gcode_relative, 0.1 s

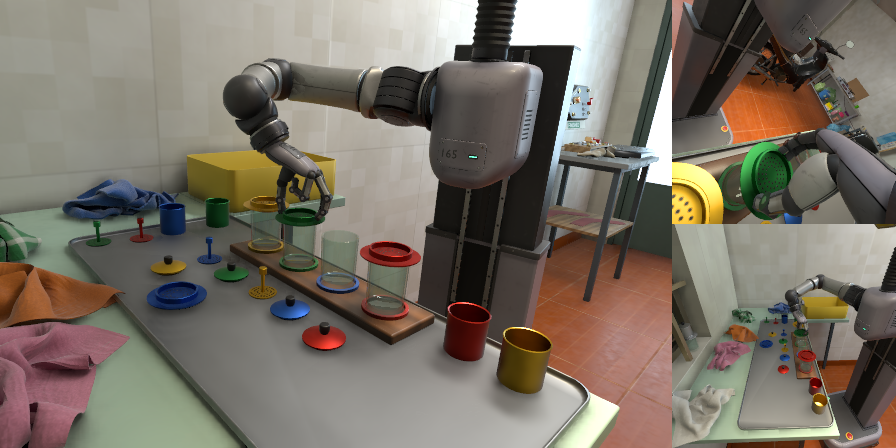R 349 -179 119, 0 0 -100, -33 95 0, 53, tips 12 6 105, 19 71 105, 5 71 105, -8 36 47. Base. Camera 910 288 327, -78 -55 -30, -59 81 6

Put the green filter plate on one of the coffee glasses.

G91 G1 X-0.1 Y0.2 Z-0.8 A0.0 B0.0 C0.0 S38.9
M100 (thumb) 0.3 -8.0 0.5
M100 (index) 0.4 4.0 0.8
M100 (middle) 0.0 3.6 0.6
